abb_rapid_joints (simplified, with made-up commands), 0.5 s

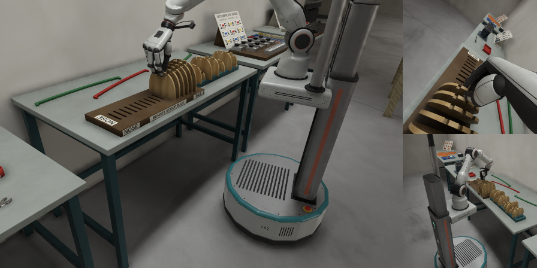R joints -18 33 89 -123 -54 110, 633 315 955, -2 -2 -100, 25 97 -3, 5, tips 20 51 176, 34 77 179, 8 77 178, -14 61 80, -31 59 72. Torso joints 537. Base. Camera 26 1444 1381, 28 -81 -51, -93 -36 6
MoveAbsJ [-18.2,32.8,89.1,-122.8,-54.0,110.0], v10, fine, tool0;
g_MoveTo 4.6;
Set_thumb [20.4,50.8,176.4];
Set_index [34.0,76.6,178.7];
Set_middle [8.0,76.9,177.7];
Set_ring [-14.1,60.6,79.6];
Set_little [-31.1,59.3,71.9];
Set_torso [537.0];
Set_base [0.0,0.0,0.0];

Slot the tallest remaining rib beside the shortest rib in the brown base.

MoveAbsJ [-18.3,32.7,89.1,-122.9,-54.0,110.1], v10, fine, tool0;
g_MoveTo 12.8;
Set_thumb [20.7,46.9,176.6];
Set_index [34.0,81.3,178.8];
Set_middle [8.2,80.9,177.7];
Set_ring [-13.7,60.8,79.5];
Set_little [-30.5,59.2,71.8];
Set_base [-0.1,0.0,0.0];
